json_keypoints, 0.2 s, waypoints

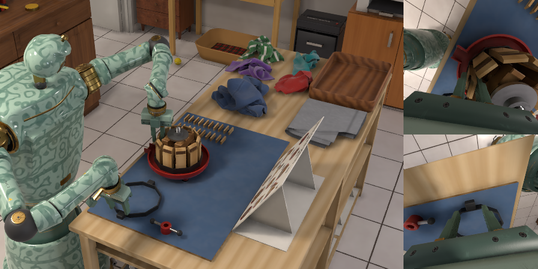R 457 -77 56, -1 26 -97, -100 -1 1, 50. L 412 251 121, 0 0 -100, 95 32 0, 20. Base. Camera 1311 -1154 1297, -37 73 -57, 89 46 1
{"right": {"points": [458.2, -108.6, 171.8, 492.1, -77.2, 55.6, 422.1, -77.7, 56.2]}, "left": {"points": [412.2, 250.7, 240.7, 431.4, 257.3, 120.8, 393.4, 244.6, 120.7]}, "base": [0.0, 0.0, 0.000]}

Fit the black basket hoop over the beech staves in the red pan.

{"right": {"points": [458.2, -108.6, 171.8, 492.1, -77.3, 55.7, 422.1, -77.8, 56.2]}, "left": {"points": [412.7, 250.8, 258.2, 431.9, 257.3, 138.3, 394.0, 244.6, 138.2]}, "base": [0.0, -0.1, 0.000]}
